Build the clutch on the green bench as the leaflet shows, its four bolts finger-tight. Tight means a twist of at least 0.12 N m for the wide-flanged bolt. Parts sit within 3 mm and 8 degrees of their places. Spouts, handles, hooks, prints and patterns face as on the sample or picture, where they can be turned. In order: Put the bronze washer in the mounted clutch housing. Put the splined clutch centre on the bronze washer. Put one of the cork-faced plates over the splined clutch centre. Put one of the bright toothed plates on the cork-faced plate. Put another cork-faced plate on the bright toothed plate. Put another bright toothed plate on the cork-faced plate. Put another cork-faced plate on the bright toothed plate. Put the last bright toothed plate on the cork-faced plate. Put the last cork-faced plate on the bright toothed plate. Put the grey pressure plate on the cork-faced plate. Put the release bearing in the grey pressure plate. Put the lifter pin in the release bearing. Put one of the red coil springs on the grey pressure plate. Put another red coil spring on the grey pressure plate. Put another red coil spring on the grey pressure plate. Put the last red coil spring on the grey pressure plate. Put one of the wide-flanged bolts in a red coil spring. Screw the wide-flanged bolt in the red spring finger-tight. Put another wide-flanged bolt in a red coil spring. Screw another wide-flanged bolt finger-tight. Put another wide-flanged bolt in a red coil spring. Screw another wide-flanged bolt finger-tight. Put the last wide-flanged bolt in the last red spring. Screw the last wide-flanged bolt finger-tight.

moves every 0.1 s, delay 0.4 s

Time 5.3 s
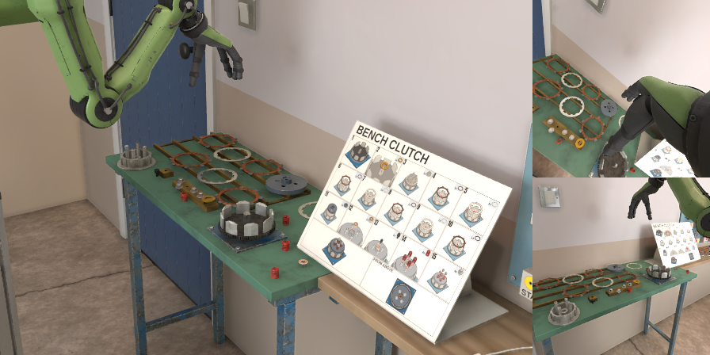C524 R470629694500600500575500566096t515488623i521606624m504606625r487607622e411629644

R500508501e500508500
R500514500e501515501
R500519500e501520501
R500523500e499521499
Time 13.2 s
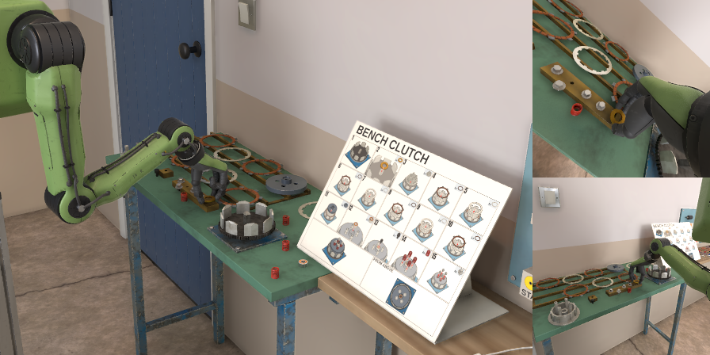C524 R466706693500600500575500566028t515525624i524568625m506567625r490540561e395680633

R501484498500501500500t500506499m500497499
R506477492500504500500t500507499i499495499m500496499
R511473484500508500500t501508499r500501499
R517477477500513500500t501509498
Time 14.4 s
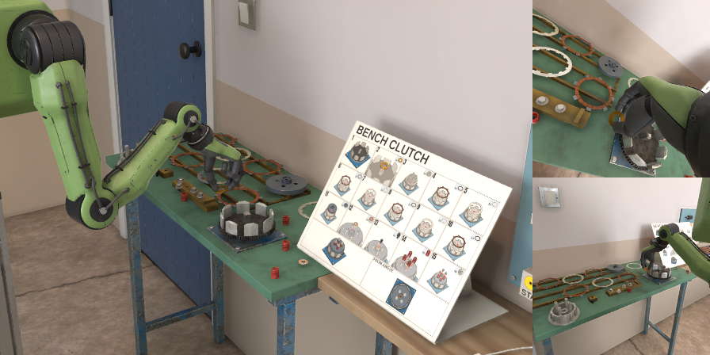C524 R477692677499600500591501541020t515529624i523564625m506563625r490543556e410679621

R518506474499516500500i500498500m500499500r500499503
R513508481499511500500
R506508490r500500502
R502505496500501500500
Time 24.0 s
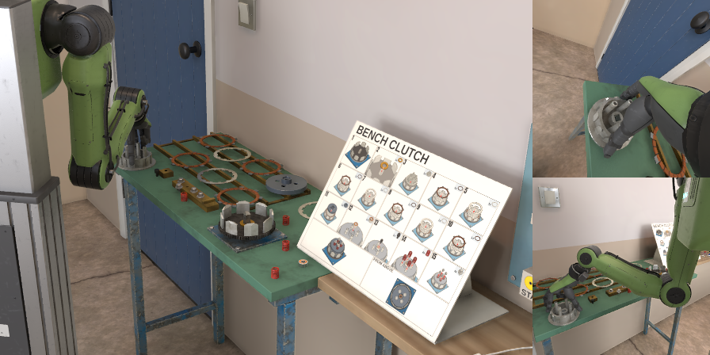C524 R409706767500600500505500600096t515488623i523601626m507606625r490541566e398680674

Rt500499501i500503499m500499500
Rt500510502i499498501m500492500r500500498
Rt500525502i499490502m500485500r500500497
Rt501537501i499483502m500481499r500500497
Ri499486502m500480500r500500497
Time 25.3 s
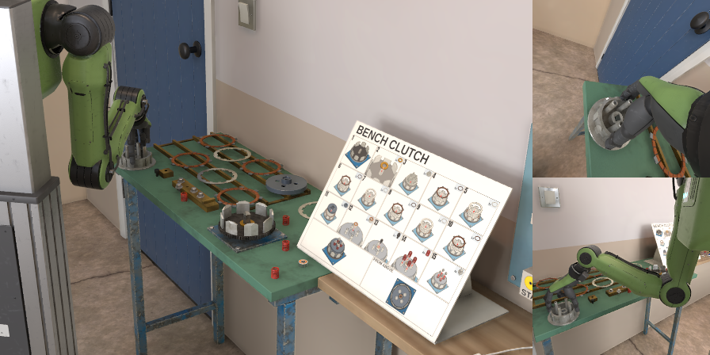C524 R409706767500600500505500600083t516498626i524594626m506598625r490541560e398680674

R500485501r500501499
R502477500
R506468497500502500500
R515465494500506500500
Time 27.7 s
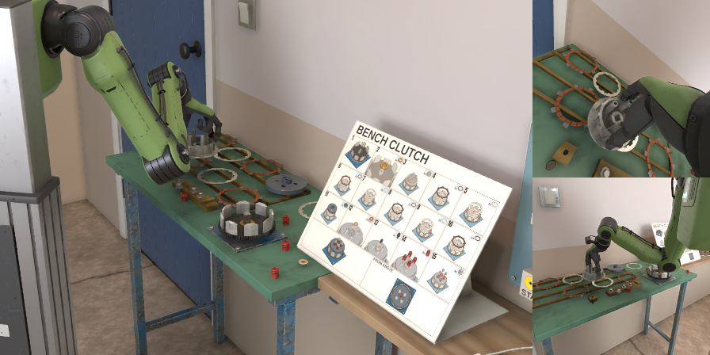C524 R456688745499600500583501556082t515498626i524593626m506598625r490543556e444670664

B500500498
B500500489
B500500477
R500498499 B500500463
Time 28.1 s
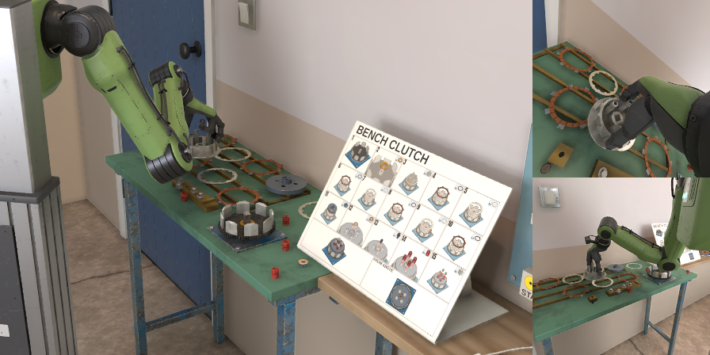C524 R457687745499600499584501554082t515498625i524593626m506598625r490543556e445670664

B500500452
B500500442
R499498499 B500500435
B500500428
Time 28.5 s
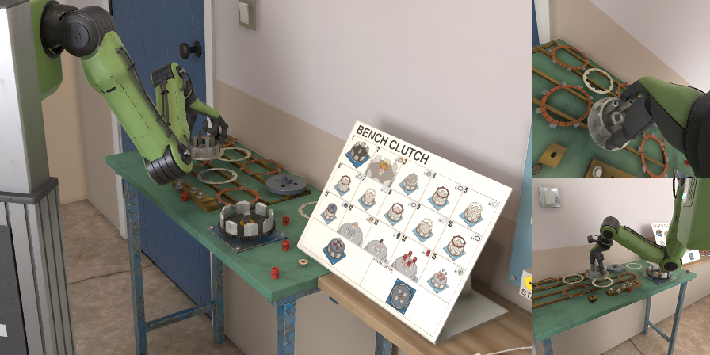C524 R461687741499600499586501551083t515498625i524593626m506598625r490543556e445670662

Rt501534500i498485501 B500500424
B500500421
B500500421
R500498500 B500500422
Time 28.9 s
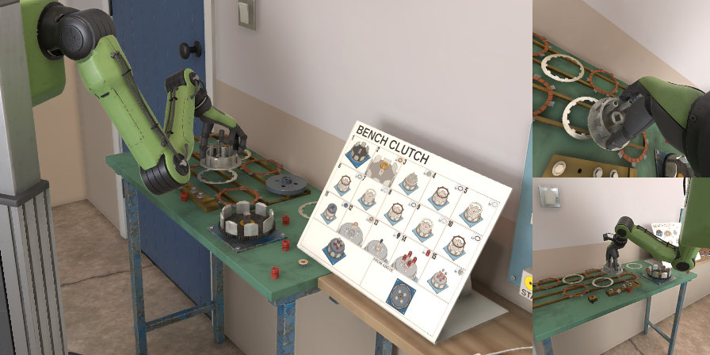C524 R474687721499600499594501535083t515498625i524593626m506598625r490543556e445670648

B500500426
B500500432
B500500439
B500500448
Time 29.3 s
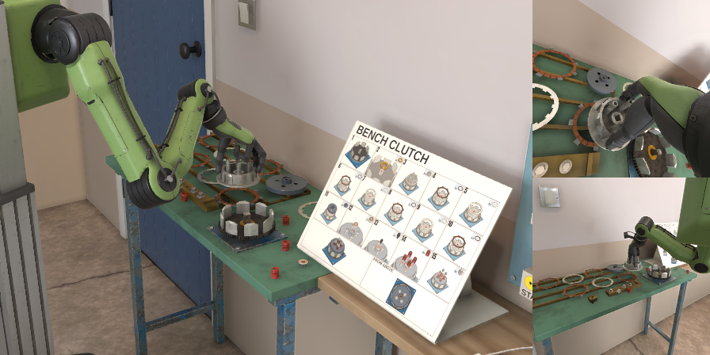C524 R486687693499600500599501513082t515498625i523593627m506597625r490543556e441670628

R499498501 B500500459
B500500471
B500500483
R500498502
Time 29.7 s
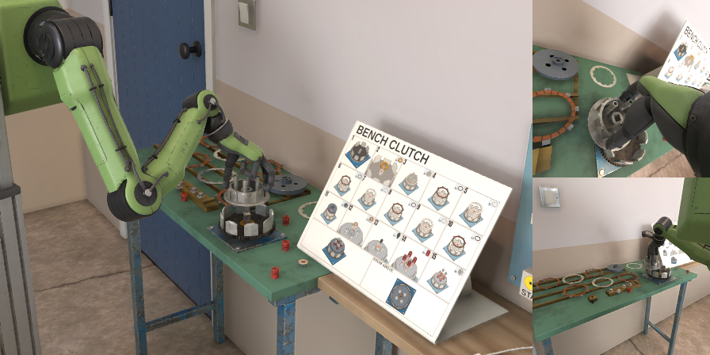C524 R491688668499600500600501493082t515498625i523593627m506597625r490543556e434670612

hold
hold
R499498500
hold
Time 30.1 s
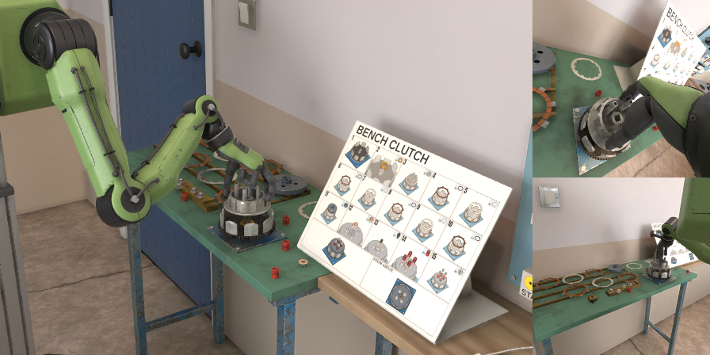C524 R491688658499600500599501486082t515498625i523593627m506597625r490543556e429670606

hold
hold
R499499500
R499500498
R499501497500501500500
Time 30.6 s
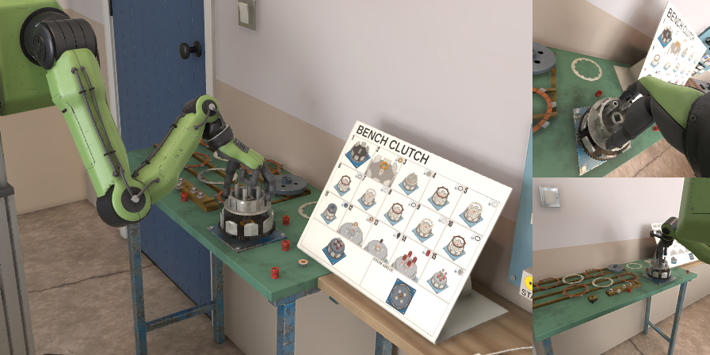C524 R491687659499600500599501486082t515498625i523593627m506597625r490543556e429670606

R499502496
R499503498
R499504499500499500500
R499504500499498500500
R499504500
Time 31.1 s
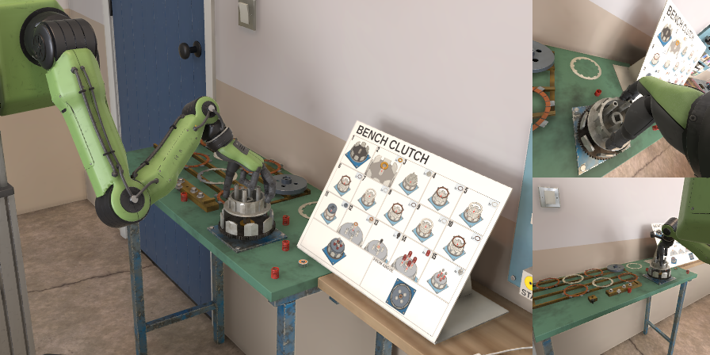C524 R491688658499600500599501485082t515498625i523593627m506597625r490543556e429669605

R499504501500499500500
R499504501500498500500
R499504501
R499504500500499500500
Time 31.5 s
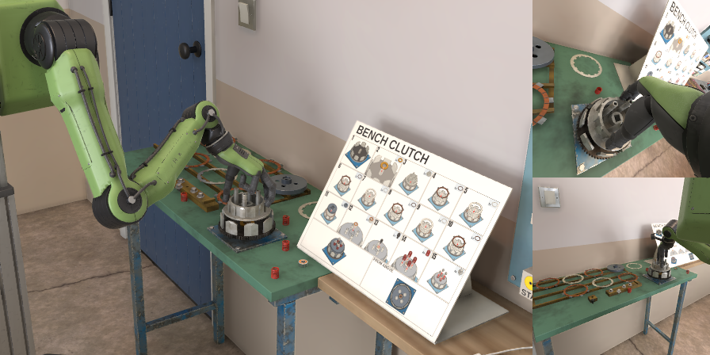C524 R491691657499600499599501487082t515498625i523593627m506597625r490543556e428669604

R499505500500499500500
R499504500500498500500
R499504500500498500500
R500504500500498500500
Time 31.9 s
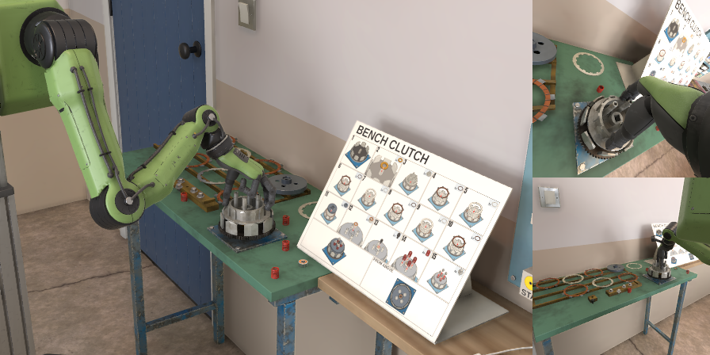C524 R491693657498600499599502489082t515498625i523593627m506597626r490543556e426670603

R500505500
R499505500500499500500
R499505501500498500500
R499504501
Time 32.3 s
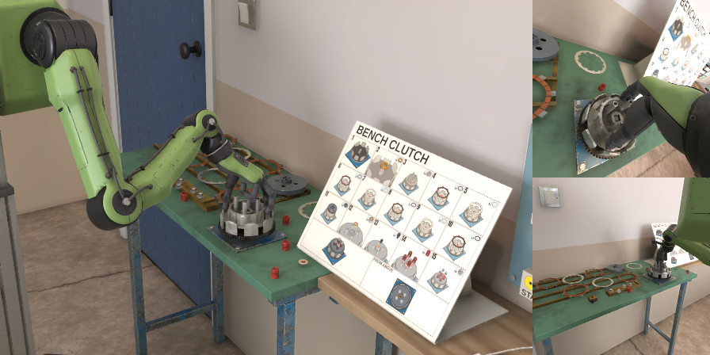C524 R491696657498600499600501491082t515498625i523593627m506597626r490543556e425670602

hold
hold
Rt498534499i499486500m501479499
R499499501
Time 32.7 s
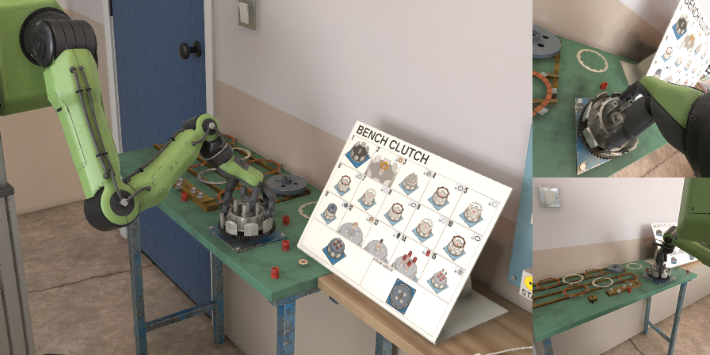C524 R491698657499600499600501493083t516497625i523593627m506597626r490543556e424670602

hold
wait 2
Rt497534500
hold
hold
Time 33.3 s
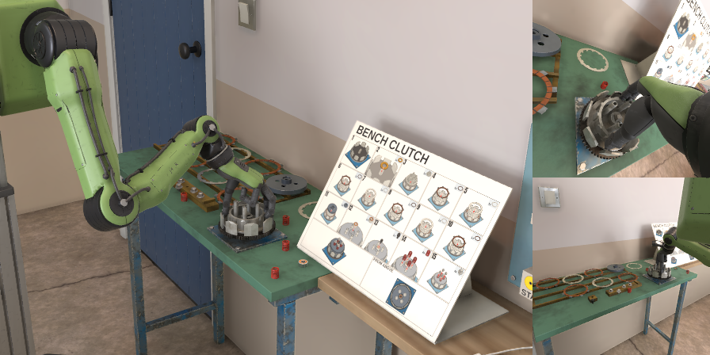C524 R491698657498600499600502493082t516497625i524593626m506597626r490543556e424670601

hold
R498500502t497520501i499492501m501488500
Rt500503500i500499500m500498500
Rt500499500i500501500m500501500
R499500501t500498500i500502500m500502500
Rt500498500
hold
Rt500497499
hold
Rt500496499
R499498500500501500500
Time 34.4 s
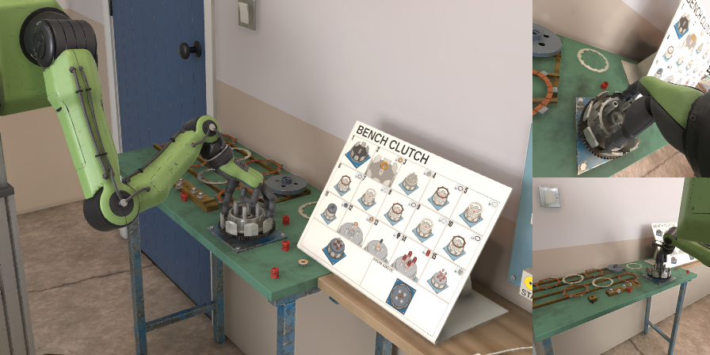C524 R491698657499600499600501493086t516497625i523596626m506600626r490543556e424670602

R500495500500502500500t501495499
R500493500500502500500
R500495500500502500500
R500497500t499500500i500503500m500501500r500499503
Ri500504500r500499505
Ri500504499r500499505
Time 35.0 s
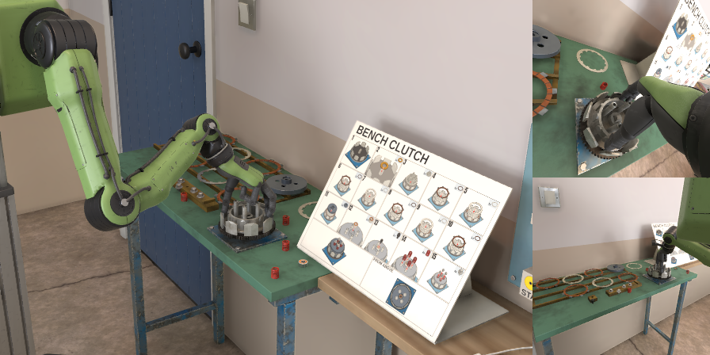C524 R491697657498600499600502492089t516494625i523596626m506600626r490543556e424670602

Rt499500500r500499505
Rr500499505
Rt500499500i500501500r500499504
R501500500m500501499
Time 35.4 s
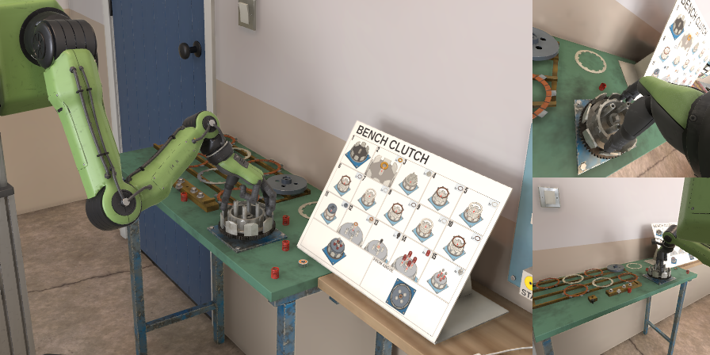C524 R491696657498600499600502490092t516493624i523600626m506600626r490542560e425670602

hold
hold
hold
R500495500500501500500
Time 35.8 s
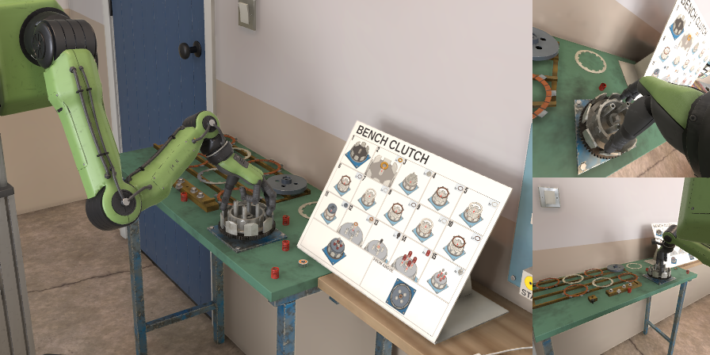C524 R491696657498600499600502490094t515492624i523601625m506601626r490541566e425670602

R500491502
R503486509500498500500
R507485517499493499500
R510490526499488499500
R511497531500485499500
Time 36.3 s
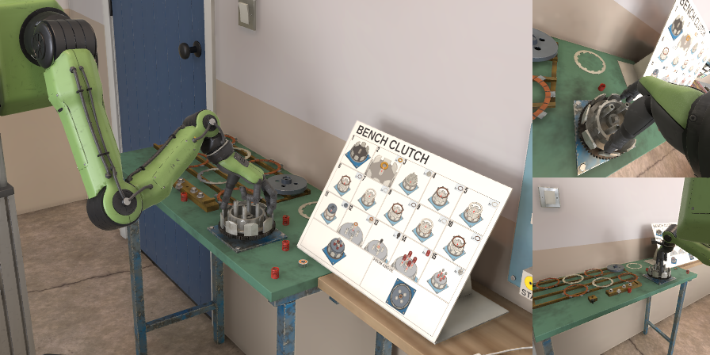C524 R491695657498600499599502490094t515492624i523601626m506601625r490540566e425670602

R511500533500485499500
R511500531500486499500
R508500523500490499500
R505500514500494499500
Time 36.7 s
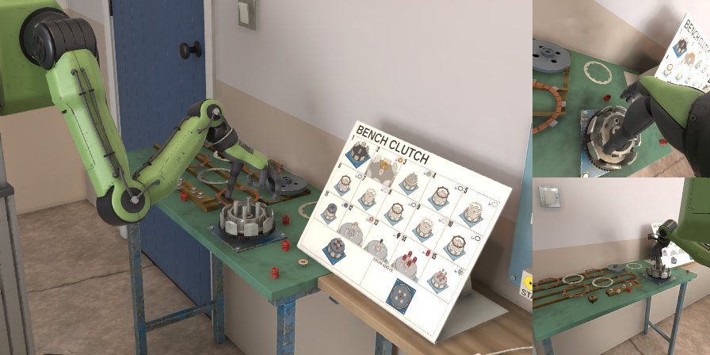C524 R494690665499600498600501502094t515492624i523601626m506602625r490540566e428671610

R502500506
R500500502
hold
hold
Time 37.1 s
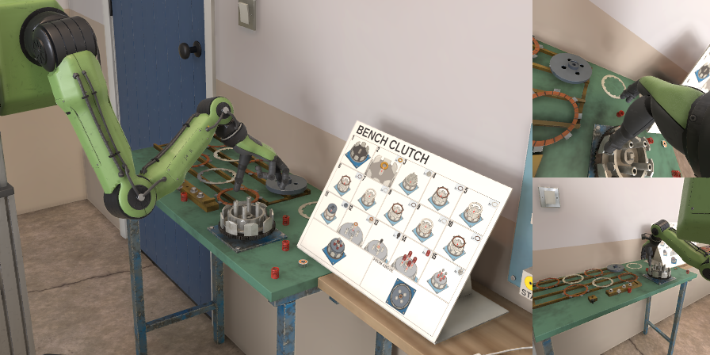C524 R498690676501600498598499519094t515492624i523601626m506602625r490540566e430674621

Rt500499499i500502499
Rt500492498i500510496m500505499r500500506
Rt500482492i499519490m499515493r499509529
Rt501476486i498524485m498519490r497547547
Rt501480485i498515488m498519488r498575535
Rt498490491i499510491m499514491r499573509
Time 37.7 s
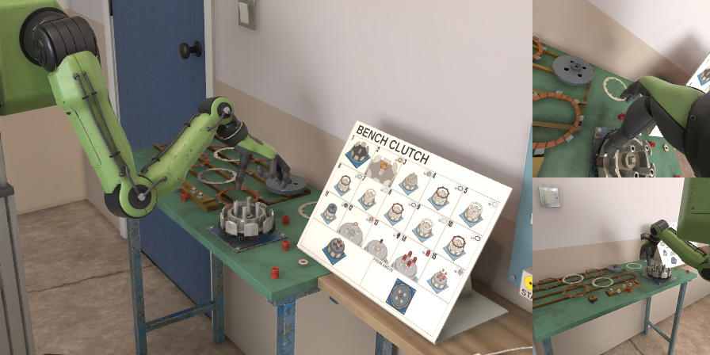C524 R499690677501600498598499520094t515492624i523601625m506602625r490540566e430674623

Rt499496495m500509493
Rr500517493
Rm500502498r500509494
Rr500506496 B500500503
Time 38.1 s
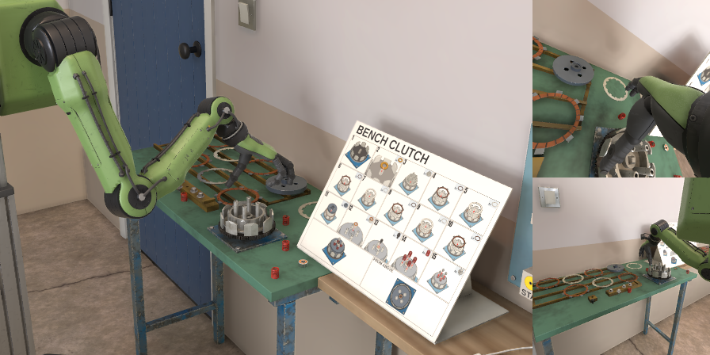C524 R499690677501600498598499520096t516468611i522625611m504621615r488583615e430674623

B500500511
B500500523
R500500501 B500500535
R500500502 B500500546
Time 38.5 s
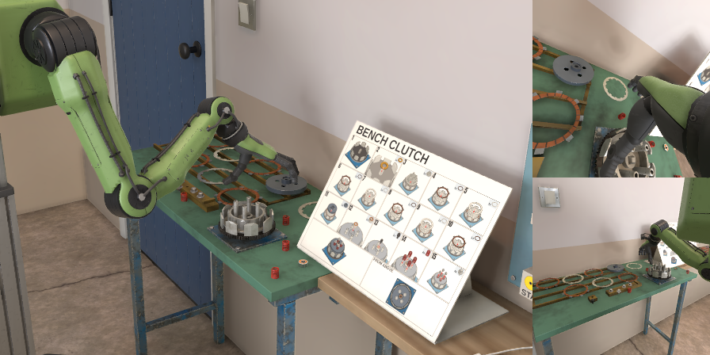C524 R499690677501600498598499520096t515464607i521629607m504630608r487627607e430674623

B500500556
B500500564
R500500501500500500500 B500500570
B500500575
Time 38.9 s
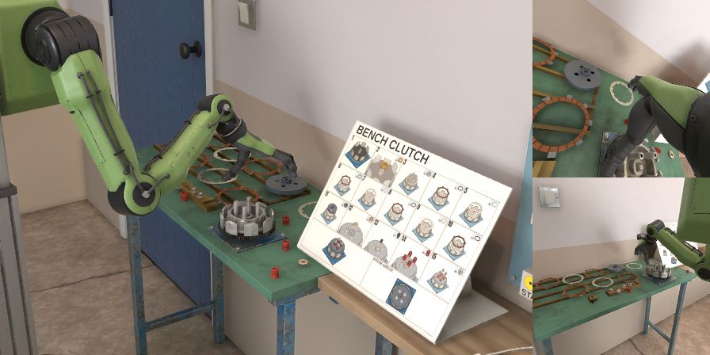C524 R497690685502600498597499526096t515464607i521629607m504630608r488631605e432674627

B500500579
R499499500 B500500580
B500500580
B500500577
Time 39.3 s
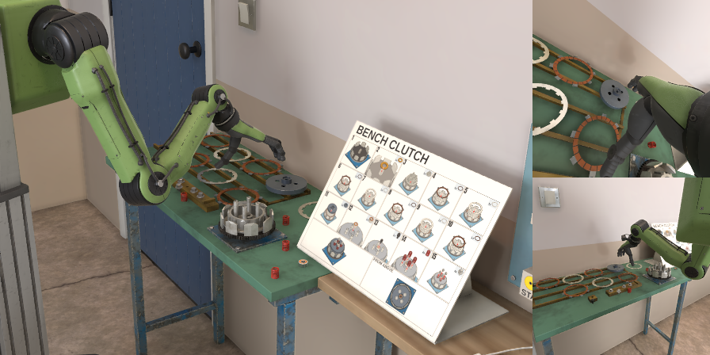C524 R490690710502600499590499543096t515464607i521629607m504630608r488631605e436674641

B500500573
B500500566
B500500558
R500500500 B500500549
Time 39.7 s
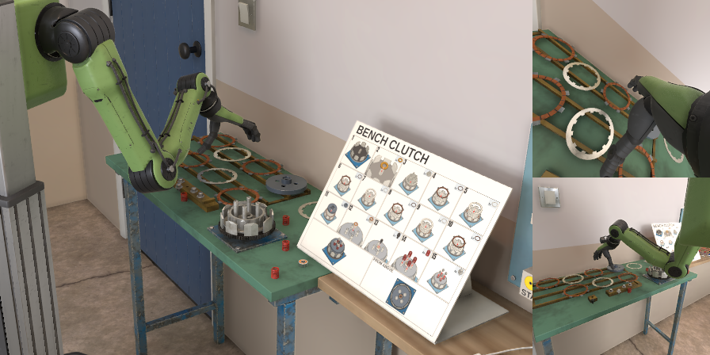C524 R474690739502600499578499563096t515464607i521629607m504630608r488631605e437674659

B500500539
B500500527
R500500499 B500500515
R501500499
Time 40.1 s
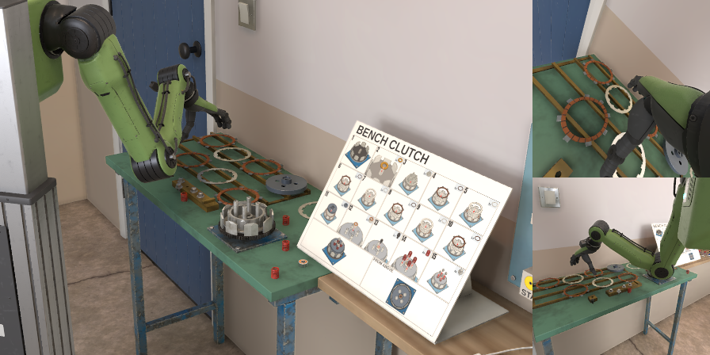C524 R455690760502600499564499577096t515464607i521629607m504630608r488631605e435674674

hold
hold
hold
hold
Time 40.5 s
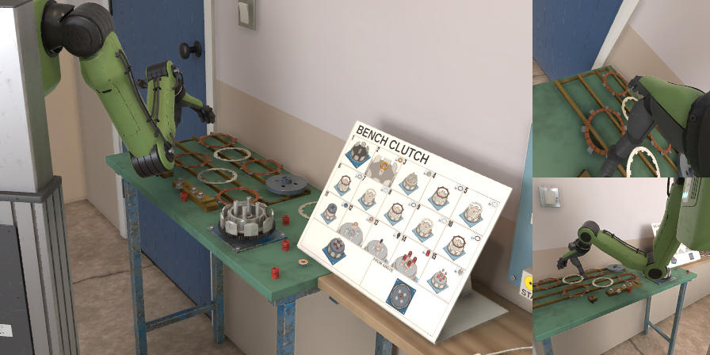C524 R446690768502600500557499582096t515464607i521629607m504630608r488631605e433674681

R501502499500501500500t500506506i500493507m500493507r500493506
R503506497t500512510i500488510m500488510r500488510
R503514497500500500500t500511509i500487510m500488510r500488509
R502520498500498500500t500509506m500488508r500489508
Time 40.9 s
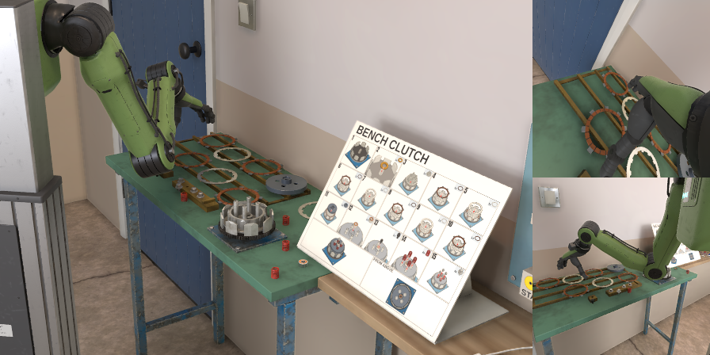C524 R446690768502600500557499582096t515464607i521629607m504630608r488631605e434674681

R501524499t500505503i500494504m500494504r500495503
R500524499500497500500t500504502i500496503m500496502r500496503
R500518499t500504502i500497502
R500511500t500504501i500493502m500496501
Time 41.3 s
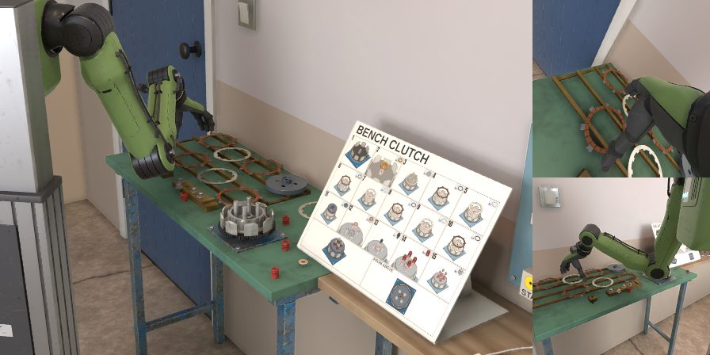C524 R447694767502600500557499582096t515475616i521617617m504618619r488618614e434674679

Rt500495497i500499500m500499500
Rt500500499i499500500
Rt500501500i500503499
hold
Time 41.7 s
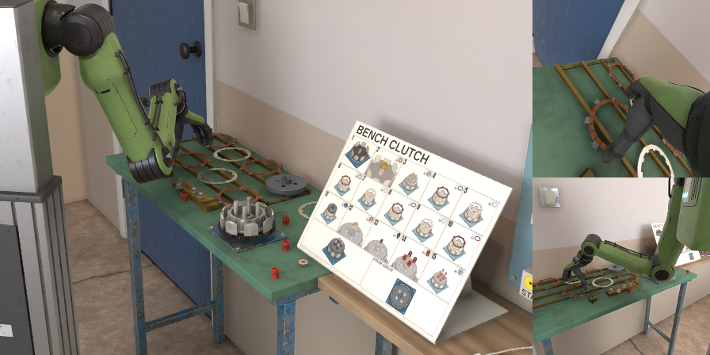C524 R447703766502600500555499584096t515481620i521612621m504613622r488613618e433675675

R500501500500499500500
R500504500
R500509500500499500500
R501513501501499500500
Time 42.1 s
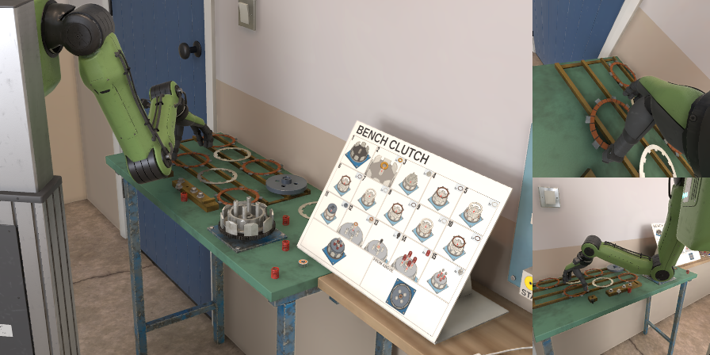C524 R447703766502600500555499584096t515482619i521611621m504612622r488613618e432675674

R501514501501498500500
R500512500
R499509500500499500500
R500505500
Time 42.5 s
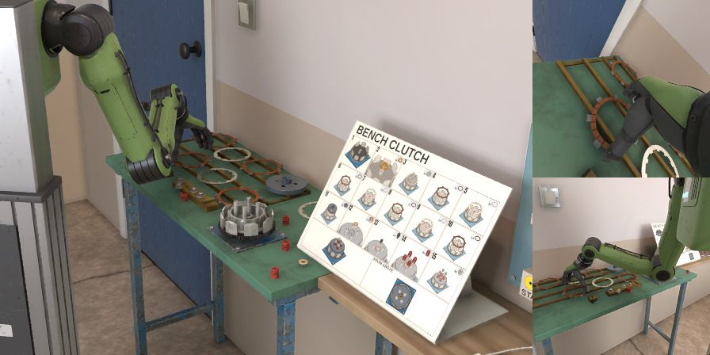C524 R447706766502600500553499585096t515482619i521612621m504612622r488613618e432675674

R500502500
hold
hold
Rt500503501i500499501m500498501r499498501
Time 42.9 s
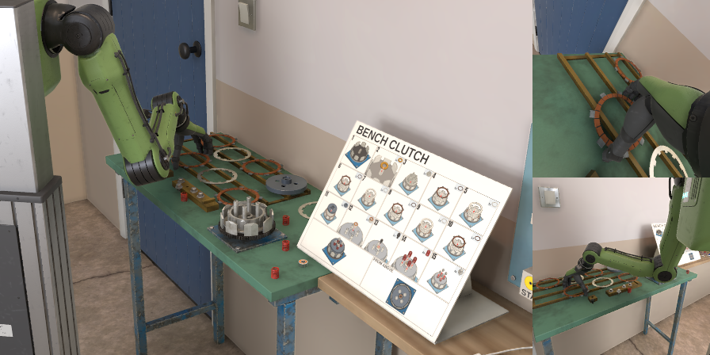C524 R447711767502600501552498586096t515482619i521612621m504612622r488613618e431676672

Rt500506503i501496502m499496501r499496501
Rt500504502r499496501
Rt501506502i500496501m500496500r499496501
Rt501506502i500496501m500496500
hold
Rt500506502i500496501m500496500
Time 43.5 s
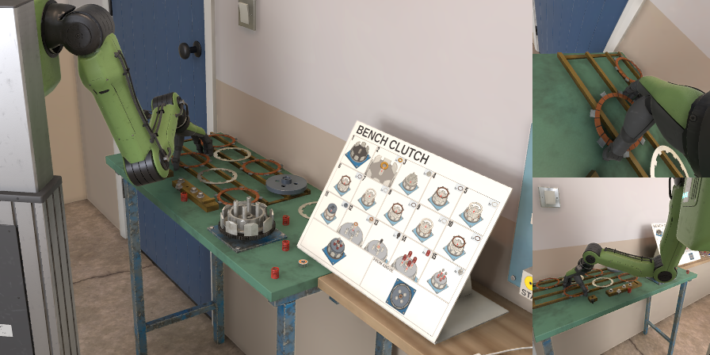C524 R447711767502600501552498586096t515485620i521611622m504610622r487611619e431676672

hold
hold
R500498500t499505502i500498501
R500494500
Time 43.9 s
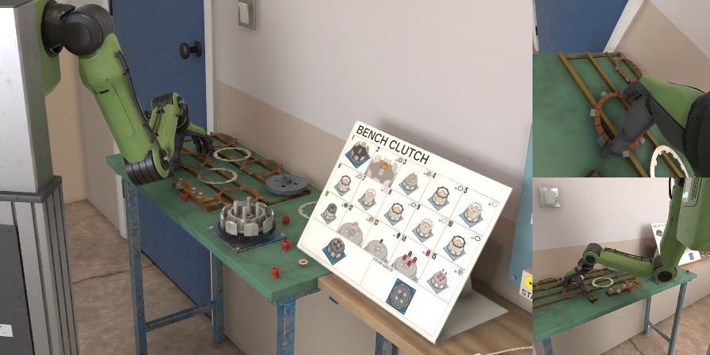C524 R447711767502600501552498586096t517486622i522607623m504606622r486610619e431676672

R500490500500501500500
R500486500500502500500
R500478500500503500500
R499471500500504500500
